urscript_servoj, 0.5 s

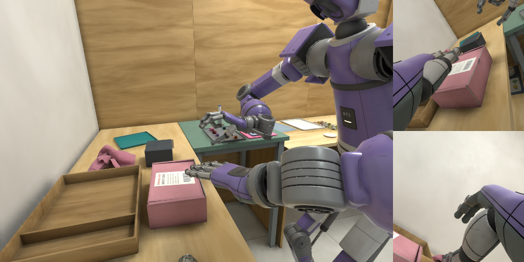R joints 66 54 -93 133 -60 -84 101, 462 -128 158, 87 3 -50, 50 2 87, 62, tips 15 8 125, 24 85 126, 6 86 125, -10 40 66. L joints 69 67 -58 102 118 -37 -54, 492 186 105, 13 -34 -93, -48 80 -36, 30, tips 56 -104 75, 27 -143 97, 4 -154 102, -17 -146 97. Torso joints 432. Base. Camera 598 545 387, -13 -94 -30, -99 15 -4
servoj([1.1487, 0.9439, -1.6177, 2.3204, -1.0432, -1.4595, 1.7585]) # right
rq_move(90) # right
set_thumb([0.015, 0.008, 0.125]) # right
set_index([0.024, 0.085, 0.126]) # right
set_middle([0.006, 0.086, 0.125]) # right
set_ring([-0.010, 0.040, 0.066]) # right
servoj([1.2032, 1.1671, -1.0208, 1.7824, 2.0521, -0.6417, -0.9359]) # left
rq_move(176) # left
set_thumb([0.056, -0.104, 0.075]) # left
set_index([0.027, -0.143, 0.097]) # left
set_middle([0.004, -0.154, 0.102]) # left
set_ring([-0.017, -0.146, 0.097]) # left
set_torso([0.432])
set_base([0.000, 0.000, 0.0000])

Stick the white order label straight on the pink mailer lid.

servoj([1.1502, 0.9441, -1.6163, 2.3238, -1.0413, -1.4612, 1.7547]) # right
rq_move(89) # right
set_index([0.024, 0.086, 0.126]) # right
set_middle([0.006, 0.086, 0.126]) # right
set_ring([-0.010, 0.040, 0.065]) # right
servoj([1.2010, 1.2574, -1.0101, 1.8170, 2.1042, -0.6464, -0.9253]) # left
set_middle([0.004, -0.154, 0.101]) # left
set_ring([-0.017, -0.148, 0.094]) # left
set_base([0.000, 0.000, -0.0002])
